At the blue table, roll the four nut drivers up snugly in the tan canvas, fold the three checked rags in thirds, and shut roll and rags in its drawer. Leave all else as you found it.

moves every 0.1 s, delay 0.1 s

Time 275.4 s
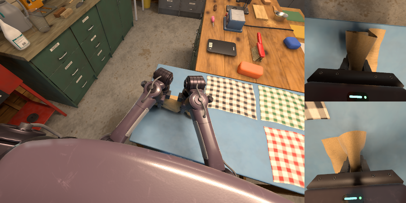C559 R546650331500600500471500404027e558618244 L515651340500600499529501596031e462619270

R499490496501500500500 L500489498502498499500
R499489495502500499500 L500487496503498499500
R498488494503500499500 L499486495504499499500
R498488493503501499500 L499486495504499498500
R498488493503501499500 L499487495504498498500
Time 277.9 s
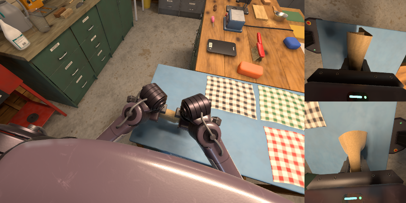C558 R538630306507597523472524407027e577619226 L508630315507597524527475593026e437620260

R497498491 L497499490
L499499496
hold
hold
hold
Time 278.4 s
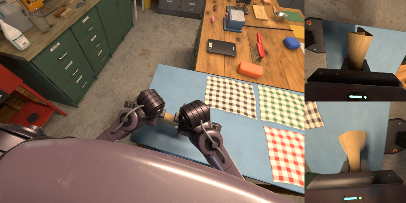C558 R537629302508597524472525407027e580618225 L507629312508597525526474593026e434620258

hold
hold
hold
hold
R499503497 L499504496
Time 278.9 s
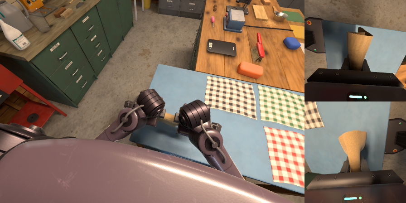C558 R537629302508597524472525407027e580618225 L507629311508597525526474593026e434620258

R498508494 L498508493500500501500
R497510493 L498510491
R497510493499501501500 L498510492499501500500
R498511495 L499511494498501500500
R499511498498500501500 L500512497498500501500
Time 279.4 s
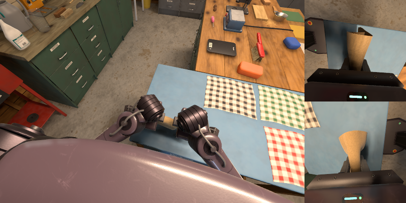C558 R536633300508597524472525407027e582618221 L506633309507597524526475593026e430619256

R500510502497500501500 L501511501497500501500
R501509506497500501500 L502510504497501501500
R502509507497500501500 L502509506497501501500
R502509507497501501500 L502508507496501501500
R502508508496501501500 L502508507496500501500
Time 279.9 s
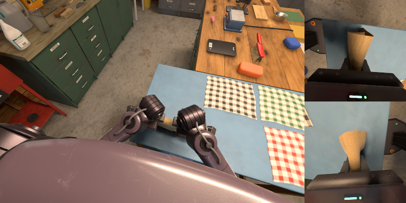C558 R536640301506598518472519406027e578619220 L506640310506598519527481594026e433620254

R502507508496500501500 L502507507497500501500
R502507508497500502500 L502507507497501501500
R503507508497501501500 L502507508497501501500
R503506508497501501500 L503506508497501501500
R503505509497500501500 L503505508496501501500
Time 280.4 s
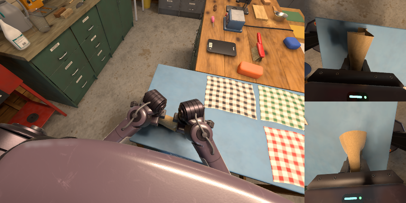C558 R538645305504599511471511405027e570620222 L508645315503599512527488595026e440621254

R503505509497500501500 L502505509496500501500
R503505509497500501500 L502505509497501501500
R503505509497500501500 L502505509497501501500
R502505508498501501500 L502504508497501500500
R501503505499501500500 L501502504498501500500
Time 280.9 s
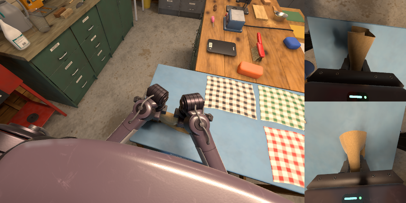C559 R539648311501600504471504404027e564621226 L509648320501600505527495596026e448621256

R501500501
R500499499500500500500
hold
hold
L500499499
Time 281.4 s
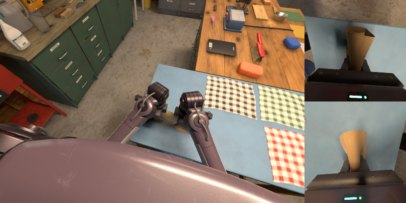C558 R540649312501600503471503404027e563621228 L510649322501600503527496596026e450621257

hold
hold
R500500500 L500500500
R501502501 L500502501
R501503502499500500500 L500502502
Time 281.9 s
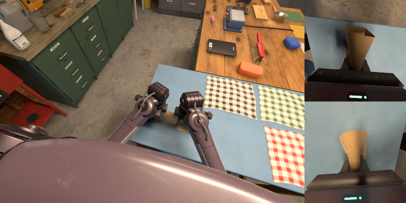C559 R540650312501600503471503404027e563621228 L510650322501600503528497596026e450621257

R501503503 L500502502499500500500
R501503503 L501502502
R501503502500501500500 L501503502
R501503502 L501502501500501500500
R500503502 L501502501499501500500
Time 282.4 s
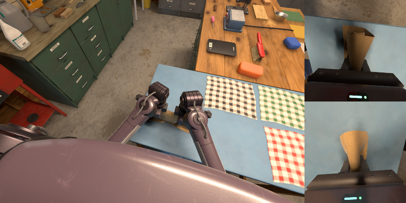C559 R541652314501600502471502404027e562621229 L510652323501600502527498596026e451621258

R500503502499500500500 L500503502
R501503503 L500504502
R501504503 L500505503
R499499499 L499499499500500500500
hold
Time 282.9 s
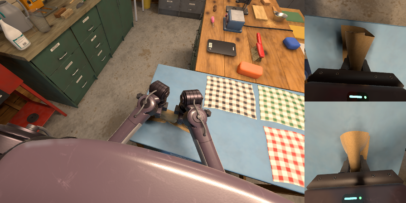C558 R541653316501600501471501404027e561621231 L511653325500600501527499596026e453621260

R500500499
hold
hold
hold
R501501499500500501510 L499502498500502500510
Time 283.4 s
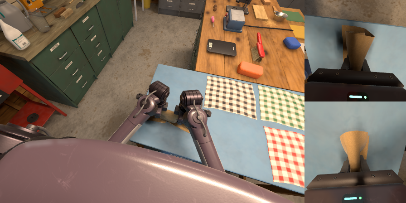C558 R541653315501600501471501404027e561621230 L510652325500600501527499596026e452621259

R502501499500500501512 L499502498499503500513
hold
R501501500 L499502498
hold
hold
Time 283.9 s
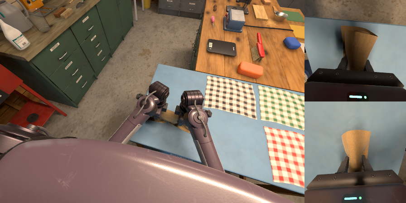C559 R541653315500600500471500404039e561621229 L510653324500600500529500596039e453621258

hold
hold
hold
hold
hold
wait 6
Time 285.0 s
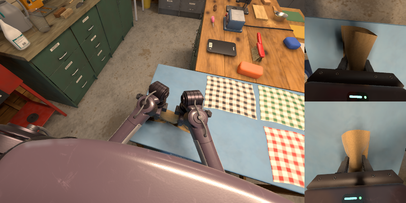C559 R541653315500600500471500404039e561621230 L510653324500600500530500596039e453621258

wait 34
R500500499500500500507 L500500499500500500507
hold
R499501499500500500514 L500501499500500500514
R499502499
R500502499500500500507 L500502499501500500521
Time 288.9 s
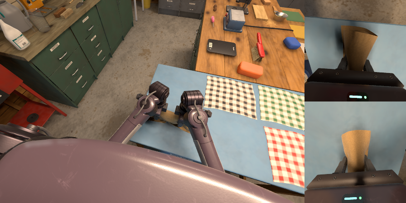C559 R541653315500600500471500404049e561621230 L510653324500600500529500596039e453621258

R500501499 L500502499
R500501499500500500507 L499502499500500500507
R500502499
R500502499500500500507 L500501499500500500507
L500501499
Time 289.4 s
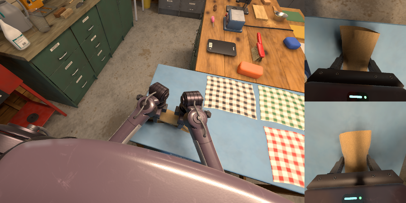C559 R541655315500600500471500404067e561621229 L510655324500600500529500596067e452621258

R500500499500500500507 L499501499500500500507
hold
R499499499500500500507 L500500499500500500507
hold
R500499499500500500507 L500499500500500500507
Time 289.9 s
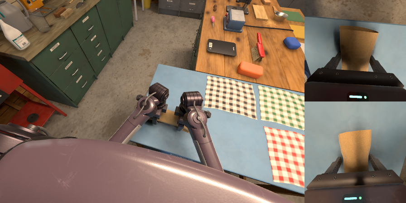C559 R541655315500600500471500404088e561621229 L510655324500600500529500596088e452621257

hold
R500500499500500500507 L500499499500500500507
hold
R500499499500500500507 L500499499500500500507
hold
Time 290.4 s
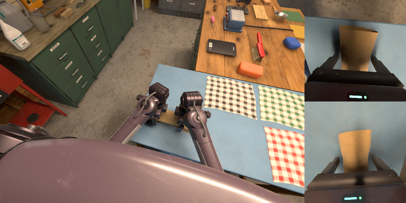C559 R541655315500600500471500404102e560621229 L510655324500600500529500596102e452621258

hold
hold
hold
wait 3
R500498503 L501498502
R501496506 L502496505
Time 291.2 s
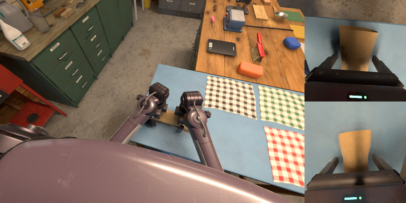C558 R541655315500600500471500404109e560621229 L510655324500600500529500596109e452621258

R502496507 L502495507501499500500
R502496507 L502495507
R501497506501500499500 L501497506
R501499505 L501499505
R502499505 L502499505
